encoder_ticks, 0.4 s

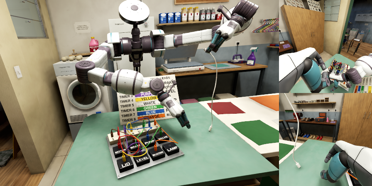R joints 95 22 -97 94 38 -48 103, 761 173 80, 0 50 -86, 100 -1 -1, 17, tips 21 32 153, 23 84 155, 9 54 93. L joints 119 60 -87 85 127 -66 4, 744 271 440, -28 -48 -83, -86 50 0, 0, tips 24 -43 133, 27 -70 135, 9 -56 79. Torso joints 513. Base. Camera 1442 -127 536, -93 8 -35, 11 99 -7
3127,2301,949,3114,2480,1503,3216,17,21,32,153,23,84,155,9,54,93,3399,2730,1061,3020,3488,1302,2092,0,24,-43,133,27,-70,135,9,-56,79,513,0,0,2048

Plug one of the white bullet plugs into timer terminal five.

3127,2303,949,3117,2480,1502,3216,17,21,31,153,22,84,155,9,54,93,3399,2730,1061,3019,3488,1301,2092,0,25,-49,131,29,-64,132,9,-56,79,513,0,0,2048
